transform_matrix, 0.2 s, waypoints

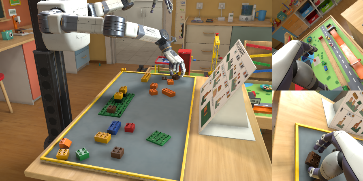R 685 -19 35, 0 0 -100, 87 -49 0, 44, tips 15 17 125, 24 76 125, 6 76 125, -10 40 66, -22 39 59. L 538 301 336, 0 0 -100, -100 0 0, 96, tips 15 12 123, 21 -106 124, 4 -106 125, -13 -107 122, -28 -104 102. Camera 807 -1339 517, -24 88 -40, 97 25 -1
right matrix: 0.494 0.869 0.000 0.685 0.869 -0.494 -0.001 -0.019 -0.001 0.000 -1.000 0.035; gripper: 0.044; thumb: 0.015 0.017 0.125; index: 0.024 0.076 0.125; middle: 0.006 0.076 0.125; ring: -0.010 0.040 0.066; little: -0.022 0.039 0.059
left matrix: 0.000 -1.000 -0.001 0.538 -1.000 0.000 0.000 0.301 0.000 0.001 -1.000 0.336; gripper: 0.096; thumb: 0.015 0.012 0.123; index: 0.021 -0.106 0.124; middle: 0.004 -0.106 0.125; ring: -0.013 -0.107 0.122; little: -0.028 -0.104 0.102

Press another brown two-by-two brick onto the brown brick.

right matrix: 0.495 0.869 0.001 0.685 0.869 -0.495 -0.001 -0.020 0.000 0.002 -1.000 0.032; middle: 0.007 0.076 0.126; little: -0.021 0.039 0.059
